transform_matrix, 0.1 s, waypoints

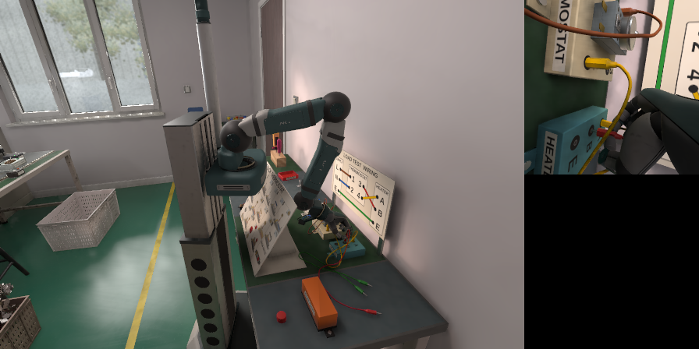R 476 -30 857, 50 -54 -67, 71 70 -3, 0, tips 17 36 106, 19 55 107, 7 45 62. Base. Camera 234 -839 1491, -10 91 -40, 100 9 -4
matrix: -0.489 0.715 0.500 0.476 0.466 0.699 -0.543 -0.030 -0.738 -0.032 -0.675 0.857; gripper: 0.000; thumb: 0.017 0.036 0.106; index: 0.019 0.055 0.107; middle: 0.007 0.045 0.062
base: 0.000 0.000 0.000

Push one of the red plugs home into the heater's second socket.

matrix: -0.445 0.774 0.452 0.474 0.583 0.633 -0.510 -0.030 -0.680 0.036 -0.732 0.855; thumb: 0.019 0.045 0.101; index: 0.021 0.046 0.101
base: 0.000 0.000 0.001
